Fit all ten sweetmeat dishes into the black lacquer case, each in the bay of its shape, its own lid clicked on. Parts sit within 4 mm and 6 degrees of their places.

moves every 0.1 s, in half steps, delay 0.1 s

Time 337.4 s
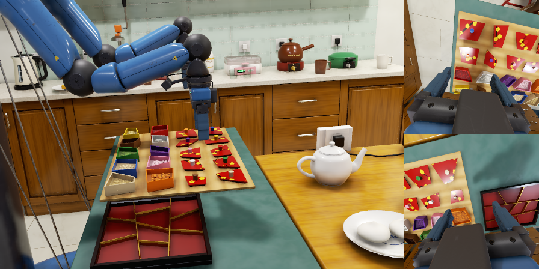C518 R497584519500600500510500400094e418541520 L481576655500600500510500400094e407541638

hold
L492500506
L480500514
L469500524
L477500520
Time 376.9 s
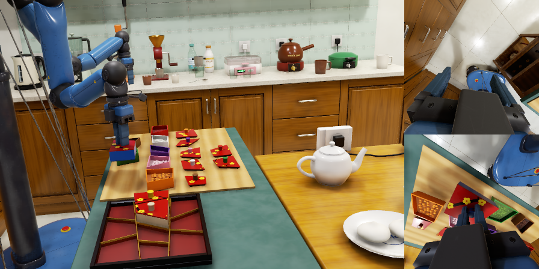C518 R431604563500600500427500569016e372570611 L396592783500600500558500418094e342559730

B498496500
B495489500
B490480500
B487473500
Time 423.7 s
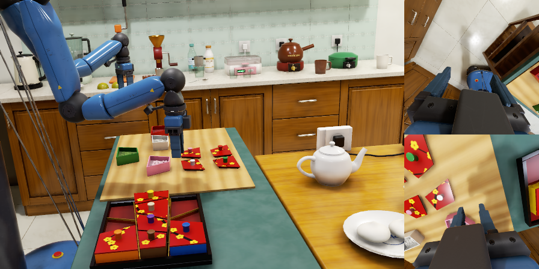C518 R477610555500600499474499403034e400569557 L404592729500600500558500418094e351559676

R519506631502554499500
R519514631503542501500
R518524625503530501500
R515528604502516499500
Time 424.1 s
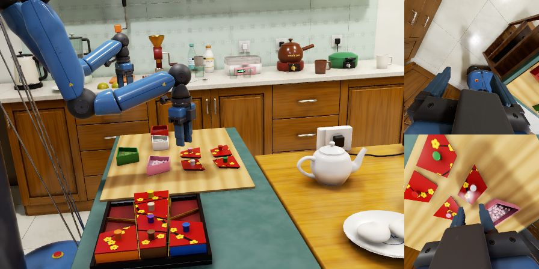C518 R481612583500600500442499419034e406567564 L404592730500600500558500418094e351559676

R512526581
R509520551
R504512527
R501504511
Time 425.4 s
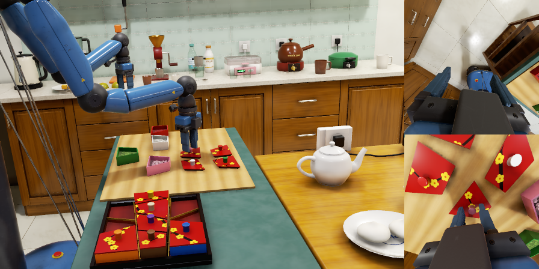C518 R484625599500600500438500421034e410565568 L404592730500600500558500418094e351559676

R500506500
hold
hold
hold
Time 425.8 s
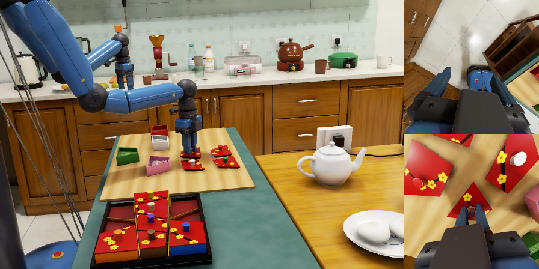C518 R484627599500600500438500422017e410565568 L404592730500600500558500418094e351559676

hold
hold
R499496498
R497482495500498500500
R493466490500488500500
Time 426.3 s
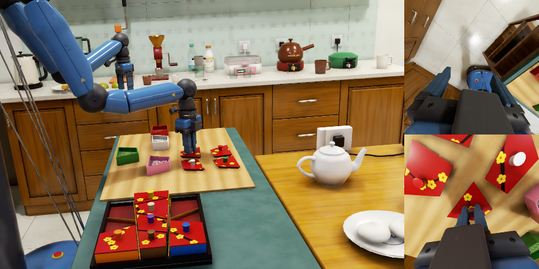C518 R483625599500600500438500421016e410565568 L404592730500600500558500418094e351559676

R484462481500452500500
R477466471500412500500
R476476469500394500500
R479484470500388500500
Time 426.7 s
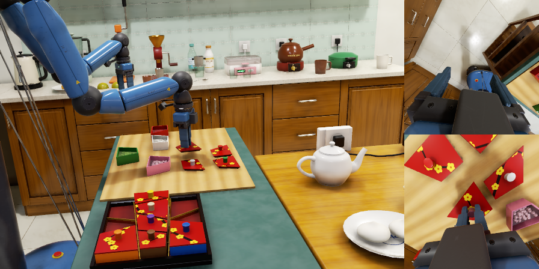C518 R479618593500600501490501400016e405567565 L404592730500600500558500418094e351559676

R480488472498386501500
R478490473498384501500
R478492473500386500500
R477494471500386500500
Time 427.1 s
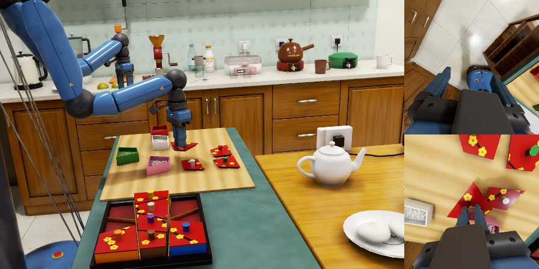C518 R475616587500600500570501429016e399569562 L404592730500600500558500418094e351559676

R479494470500384500500
R479496470500384500500
R478496473499386498500
R477496471499386498500
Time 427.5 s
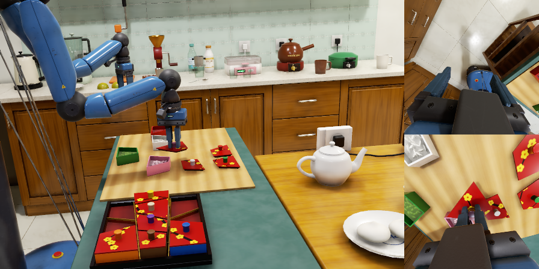C518 R470615581500600500600500508016e394570560 L404592730500600500558500418094e351559676

R475496468500388500500
R472498465498396501500
R466498457500426500500
R461496448500462500500
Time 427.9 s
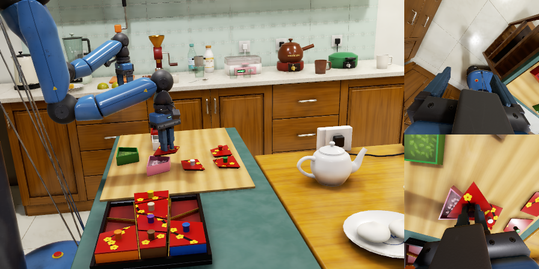C518 R464614572500600501568500573016e386570557 L404592730500600500558500418094e351559676

R468498458500484500500
R480500477
R490500489
hold
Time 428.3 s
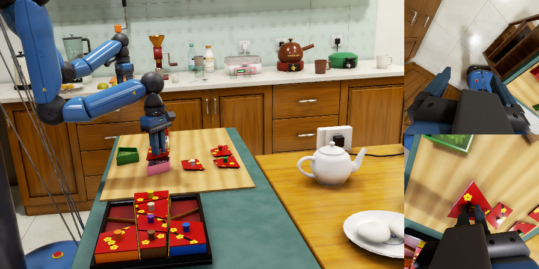C518 R459614566500600501563499578016e381570556 L404592729500600500558500418094e351559676

hold
hold
hold
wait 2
R500514500
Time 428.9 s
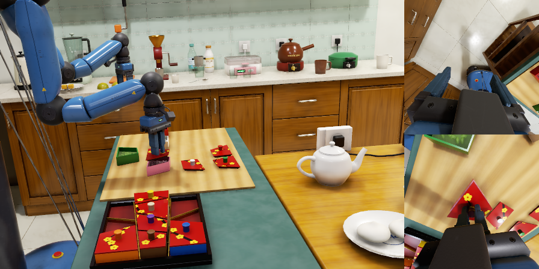C518 R459614566500600500563500578016e381570556 L404592730500600500558500418094e351559676

R502528499500502500500
R502530499
R500526500
R498524501
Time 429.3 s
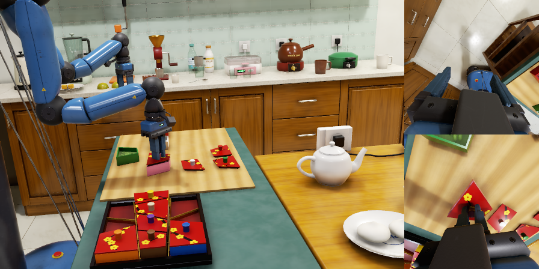C518 R459620566500600500564500577016e380570556 L404592730500600500558500418094e351559676

R498526501
R497528499
hold
hold
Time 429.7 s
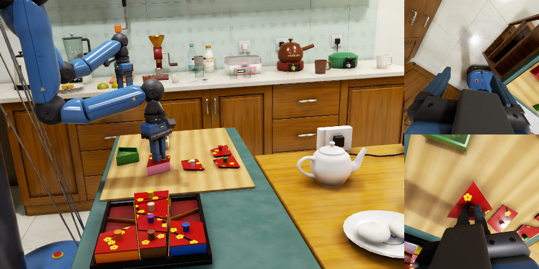C518 R459620566501600500564499577016e380570556 L404592730500600500558500418094e351559676

R497514499
R499500498
R501480488
R506460471500508500500
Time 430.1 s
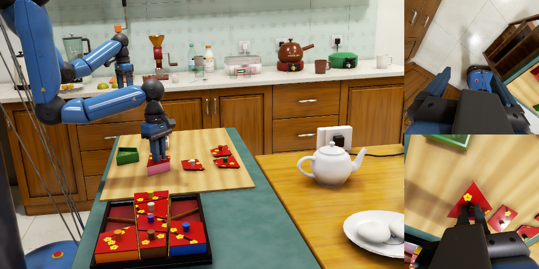C518 R459620566500600500564500577016e380571556 L404592730500600500558500418094e351559676

R515452439500536500500
R522458412498566501500
R525472405498588501500
R525484410498602501500
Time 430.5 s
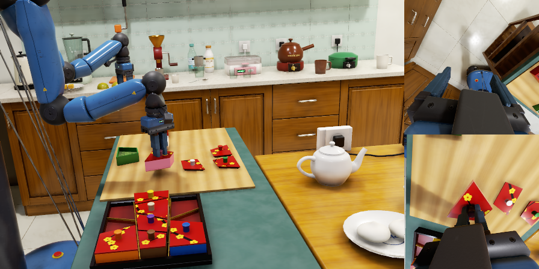C518 R462611553500600501582500557016e385570556 L404592730500600500558500418094e351559676

R523490415500608500500
R520492417500608500500
R520492417498606501500
R522494416498606501500
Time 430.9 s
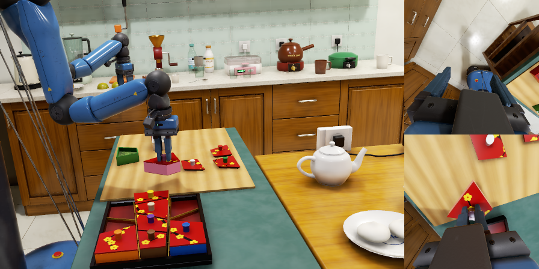C518 R468609534500600501598500481016e392570553 L405592730500600500558500418094e351559676

R523496415498608501500
R524496417500608500500
R522496418499608498500
R522498416497608499500
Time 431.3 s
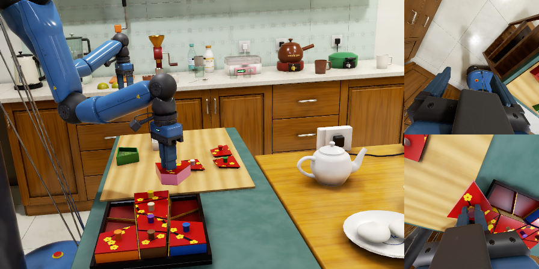C518 R473608516500600501553501415016e402568547 L404592730500600500558500418094e351559676

R522498416498606501500
R522498413500604500500
R526498403500594500500
R527498396500576500500
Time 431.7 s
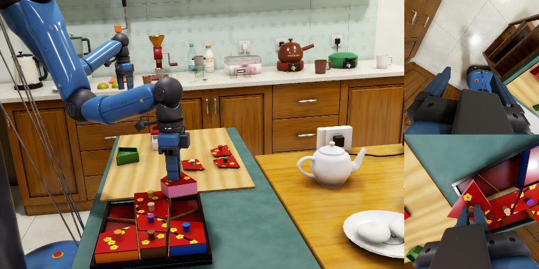C518 R479608494500600501465500406016e414562534 L404592730500600500558500418094e351559676

R523498406499544498500
R518498427
R511496455
R507496477
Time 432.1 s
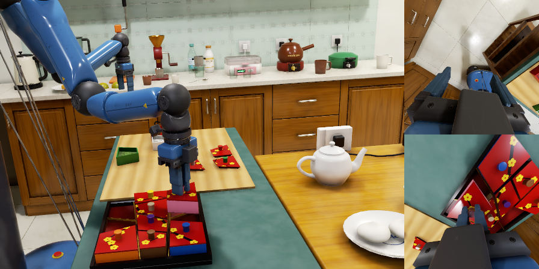C518 R483608476500600501441501419016e421556525 L405592729500600500558500418094e351559676

R503498492
hold
hold
R500498500
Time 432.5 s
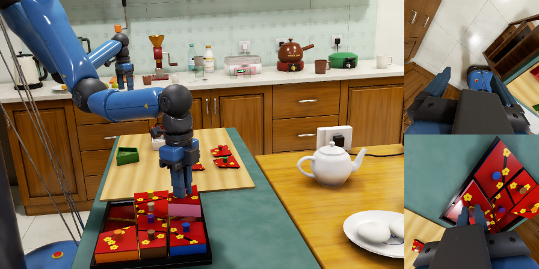C518 R484608473500600500441500419016e422554523 L404592730500600500558500418094e351559676

hold
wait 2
R500518500500502500500
R500536500
R500540500
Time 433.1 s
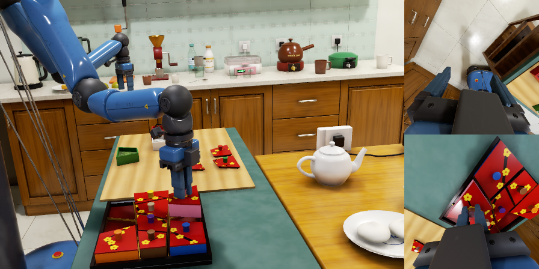C518 R484611473500600500441500420016e422554523 L404592730500600500558500418094e351559676

R502536499
R500530500
R501520502
R499510503
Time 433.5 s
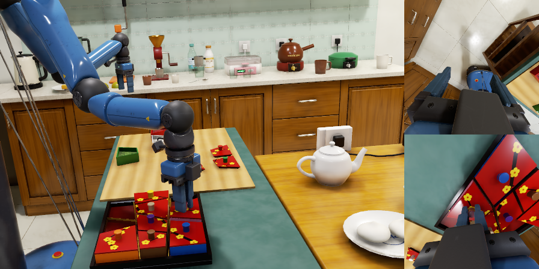C518 R484619473500600500441500420016e422554523 L404592729500600500558500418094e351559676

R500502500
hold
hold
R500502500500500500517
R500500500
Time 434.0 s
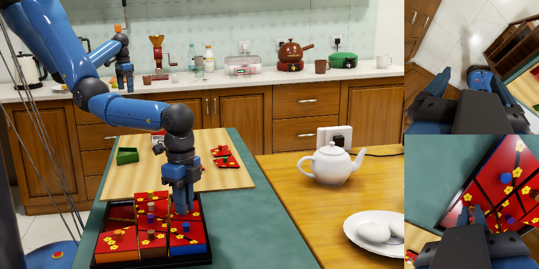C518 R484619473500600500441500420016e423554523 L404592730500600500558500418094e351559676

hold
R500498500
R500496500
R500490500
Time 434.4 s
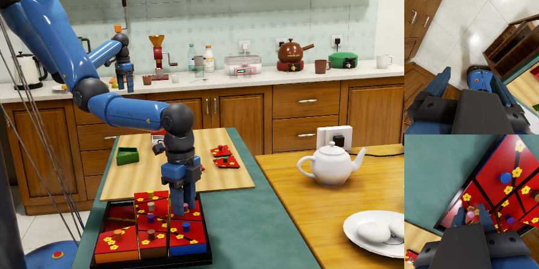C518 R484619473500600500441500420033e422554523 L404592729500600500558500418094e351559676

R499472503
R502456508
R510460531500502500500
R517474558500508500500
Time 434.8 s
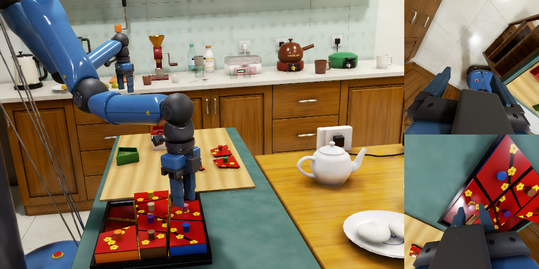C518 R485611476500600500440500420033e422555525 L404592729500600500558500418094e351559676

R528488589500526500500
R536496611500546500500
R539500621500562500500
R538500624500574500500
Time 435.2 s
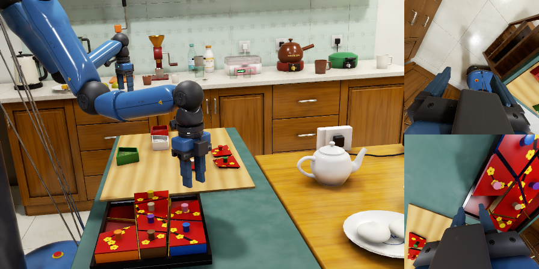C518 R493610499500600499418500443033e422559536 L404592730500600500558500418094e351559676

R539500621502578499500
R539500621502578499500
R539500621502578499500
R539500621502578499500
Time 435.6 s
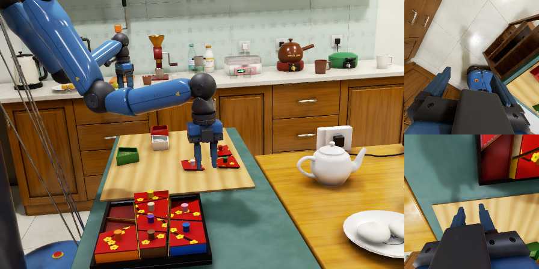C518 R501610527500600499400500498033e424560546 L404592729500600500558500418094e351559676

R539500621502576499500
R539504621502574499500
R536514620502562499500
R536522616500546500500
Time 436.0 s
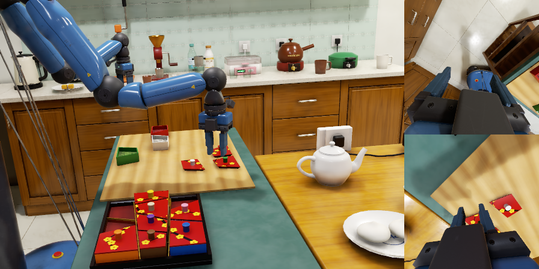C518 R509611554500600500413500550033e429557555 L404592730500600500558500418094e351559676

R530528594500526500500
R522526569
R514520542
R509510522502500499500
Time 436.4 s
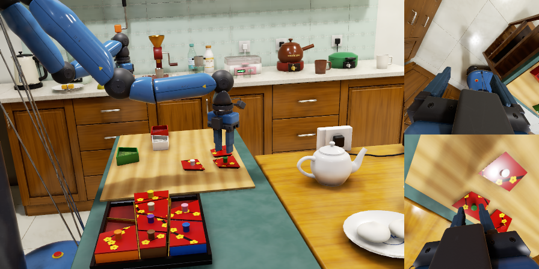C518 R514617570500600499419500559033e435553562 L404592730500600500558500418094e351559676

R503504510
hold
hold
hold
hold
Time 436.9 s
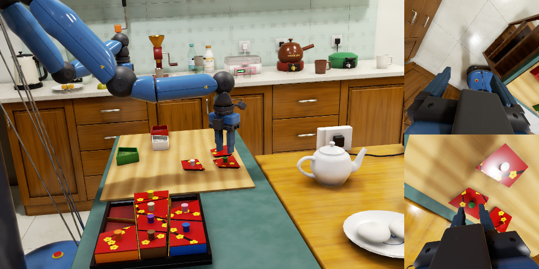C518 R515618572500600500420500559033e436552562 L404592730500600500558500418094e351559676

R499518498
R499538498
R499542498
R500536500500500500466
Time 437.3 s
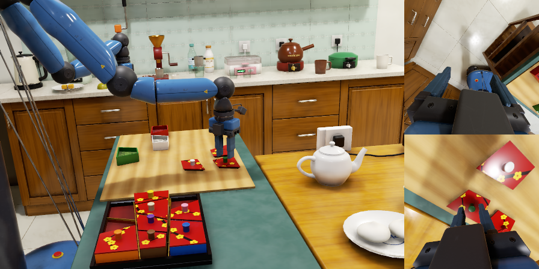C518 R515624571500600500420500559033e436552562 L404592730500600500558500418094e351559676

R500520500
hold
hold
hold
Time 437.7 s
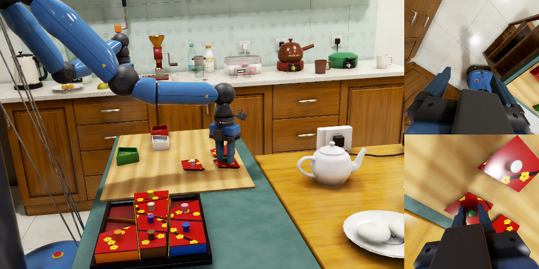C518 R515627571500600500420500559023e437551563 L404592730500600500558500418094e351559676

hold
R498498501
R494484501
R484468503500496500500
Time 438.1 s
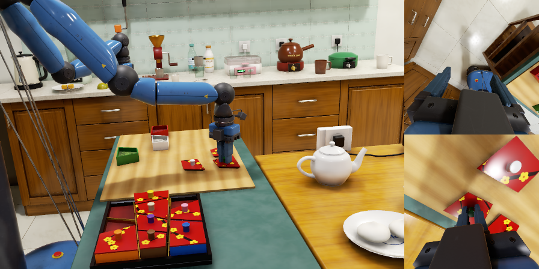C518 R514626571500600500420500559016e436552562 L405592730500600500558500418094e351559676

R452458512500472500500
R419458521500446500500
R409468524500418500500
R415480521501398502500
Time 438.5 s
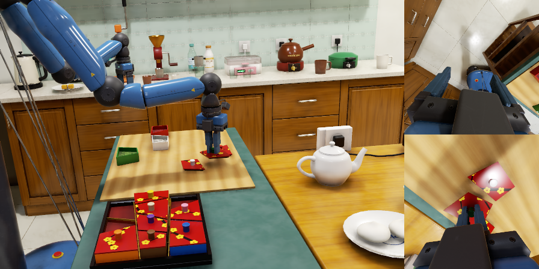C518 R502618575501600500406501534016e425559562 L404592730500600500558500418094e351559676

R419490521499390503500
R421494521499390503500
R423494520501390502500
R421494521500390500500
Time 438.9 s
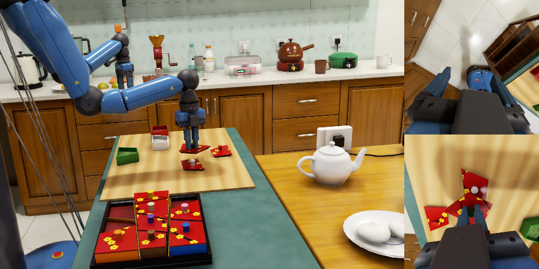C518 R482615580500600500417500444016e405567562 L405592730500600500558500418094e351559676

R421496521500390500500
R421496521500390500500
R421498521501390502500
R423500520499390503500
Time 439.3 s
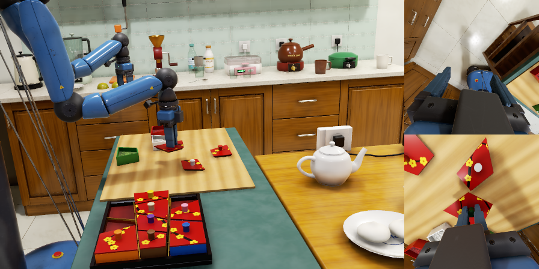C518 R467614584501600500476500403016e393570560 L404592730500600500558500418094e351559676

R423500520498390501500
R419500521500392500500
R408500525501402502500
R398500527501416502500
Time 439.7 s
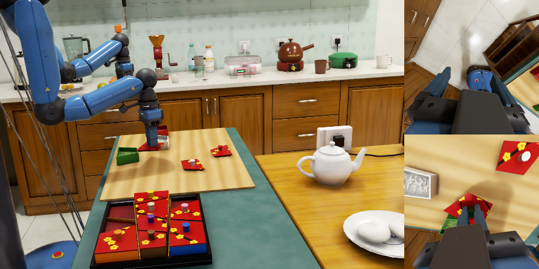C518 R446614589500600500562500422016e376570553 L404592730500600500558500418094e351559676

R407500523500448500500
R426498518500480500500
R453500514
R475500508
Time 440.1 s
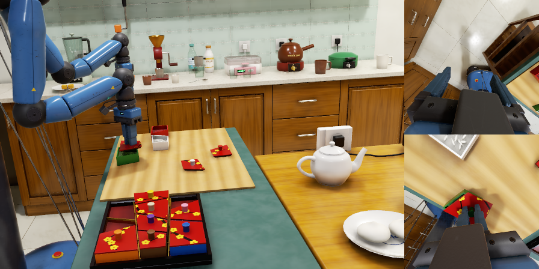C518 R429614593501600499580499439016e367569545 L404592729500600500558500418094e351559676

R488500503
hold
R500500500
hold
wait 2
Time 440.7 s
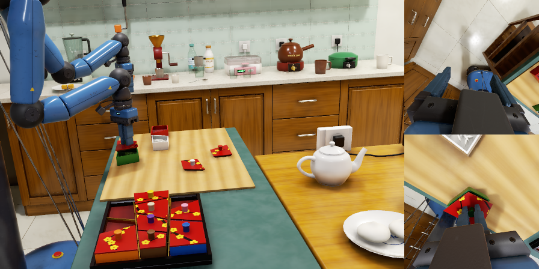C518 R428614593500600500579500439016e367568544 L404592730500600500558500418094e351559676

hold
R500514500
R500528500
R499530498
R499526498
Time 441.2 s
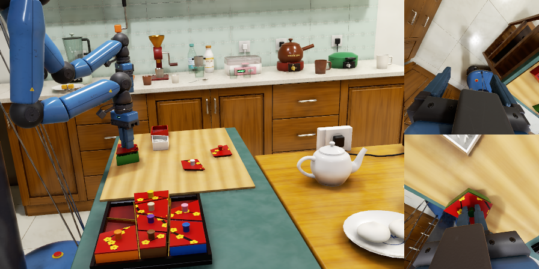C518 R428619593500600500579500439016e366568544 L404592730500600500558500418094e351559676

R500524500
R500526500
R500526500
hold
